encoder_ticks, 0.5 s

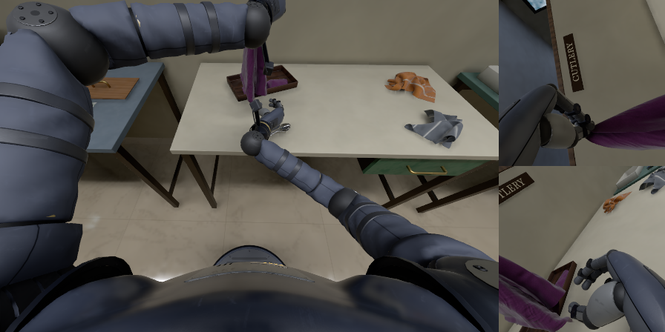R joints 38 10 -57 96 -41 -88 154, 649 -63 1003, 95 25 -21, 25 -97 0, 26, tips 15 26 124, 23 67 126, 6 67 125, -10 40 66, -21 39 60. L joints 106 10 -103 76 15 -50 28, 761 -32 1238, 90 36 -24, -42 86 -28, 0, tips 13 -44 124, 25 -46 124, 7 -52 126, -10 -43 56, -22 -42 51. Torso joints 704. Base. Head 0 57. Camera 120 0 1401, 54 0 -84, 0 -100 0
2479,2167,1403,3142,1585,1052,3804,26,15,26,124,23,67,126,6,67,125,-10,40,66,-21,39,60,3259,2156,876,2907,2222,1478,2363,0,13,-44,124,25,-46,124,7,-52,126,-10,-43,56,-22,-42,51,704,0,0,2048,2048,2700

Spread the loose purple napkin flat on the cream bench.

2479,2167,1403,3142,1585,1052,3804,26,15,26,124,23,67,126,6,67,125,-10,40,66,-20,39,59,3317,2180,793,2930,2260,1616,2218,0,19,-72,111,19,-34,118,4,-35,117,-10,-44,56,-21,-42,51,704,0,0,2048,2048,2700
